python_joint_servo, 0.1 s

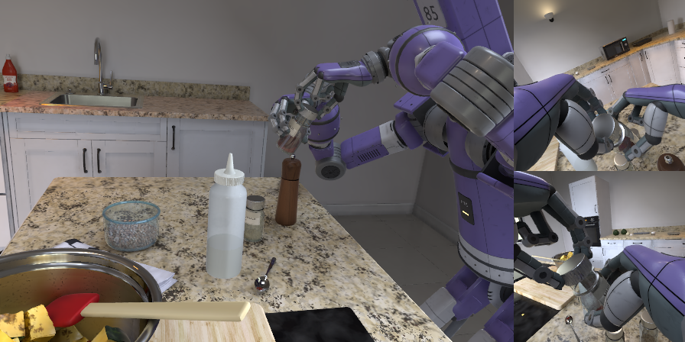R joints 71 30 -15 126 -113 77 -131, 479 -34 1160, 3 74 -67, 91 26 32, 39, tips 15 19 124, 23 73 125, 6 74 125, -10 43 56. L joints 141 31 -77 129 62 -93 101, 454 -14 1222, 38 -24 -89, -92 -3 -38, 32, tips 16 -22 124, 24 -71 125, 6 -69 125, -10 -43 56. Torso joints 423. Camera 697 848 1353, -15 -94 -30, -99 13 8
right.servo_j([1.244, 0.531, -0.263, 2.200, -1.980, 1.340, -2.279])
right.gripper.move(0.039)
right.move_thumb(0.015, 0.019, 0.124)
right.move_index(0.023, 0.073, 0.125)
right.move_middle(0.006, 0.074, 0.125)
right.move_ring(-0.010, 0.043, 0.056)
left.servo_j([2.468, 0.539, -1.348, 2.247, 1.074, -1.622, 1.758])
left.gripper.move(0.032)
left.move_thumb(0.016, -0.022, 0.124)
left.move_index(0.024, -0.071, 0.125)
left.move_middle(0.006, -0.069, 0.125)
left.move_ring(-0.010, -0.043, 0.056)
torso.move(0.423)

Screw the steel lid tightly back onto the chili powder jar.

right.gripper.move(0.024)
right.move_thumb(0.020, 0.062, 0.108)
right.move_index(0.021, 0.050, 0.118)
right.move_middle(0.005, 0.051, 0.116)
right.move_ring(-0.010, 0.042, 0.056)
left.servo_j([2.436, 0.604, -1.335, 2.268, 1.054, -1.494, 1.581])
left.gripper.move(0.018)
left.move_thumb(0.020, -0.064, 0.106)
left.move_index(0.021, -0.047, 0.117)
left.move_middle(0.005, -0.049, 0.117)
